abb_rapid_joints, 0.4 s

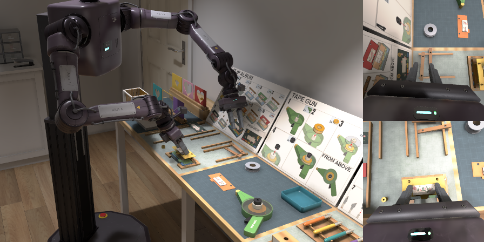R joints 22 35 -54 104 -43 -45 -120, 445 -30 51, 35 35 -87, 71 -71 0, 59. L joints 86 33 -117 74 -31 8 -95, 639 128 112, 32 -39 -86, -77 -64 0, 28. Torso joints 820. Camera 899 -1435 771, -29 88 -38, 95 31 0
T_ROB_R: MoveAbsJ [22.3,35.3,-54.2,103.7,-42.9,-44.7,-119.7], vmax, fine, tool0;
T_ROB_R: g_MoveTo 59.4;
T_ROB_L: MoveAbsJ [86.1,33.3,-116.7,73.5,-31.1,7.9,-94.6], vmax, fine, tool0;
T_ROB_L: g_MoveTo 28.4;
Set_torso [820.0];

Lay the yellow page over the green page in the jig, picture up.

T_ROB_R: MoveAbsJ [22.0,35.2,-55.8,101.6,-39.2,-43.5,-122.4], vmax, fine, tool0;
T_ROB_R: g_MoveTo 56.5;
T_ROB_L: MoveAbsJ [86.1,33.2,-116.7,73.4,-31.1,8.0,-94.6], vmax, fine, tool0;
